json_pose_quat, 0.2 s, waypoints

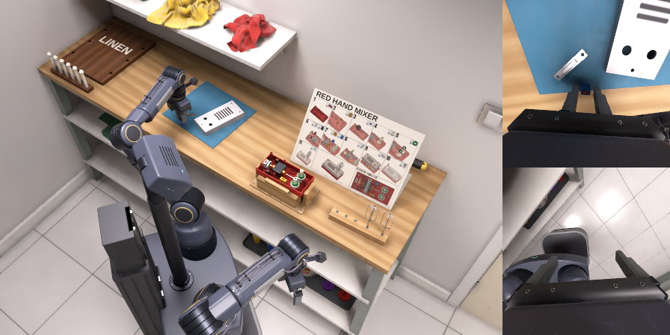R 295 -241 68, 0 0 -100, -1 -100 0, 110. L 130 593 41, 0 1 -100, 37 -93 -1, 28. Base. Camera 17 -838 1484, 17 60 -79, 95 -30 -2
{"right": {"position": [0.295, -0.241, 0.068], "rotation": [0.002, -1.000, 0.004, 0.000], "gripper": 0.110}, "left": {"position": [0.130, 0.593, 0.041], "rotation": [0.003, -0.982, -0.187, 0.000], "gripper": 0.028}, "base": [0.000, 0.000, 0.000]}

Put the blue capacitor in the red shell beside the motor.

{"right": {"position": [0.296, -0.241, 0.067], "rotation": [0.000, -1.000, 0.000, 0.000]}, "left": {"position": [0.130, 0.594, 0.042], "gripper": 0.010}, "base": [0.001, 0.000, 0.000]}
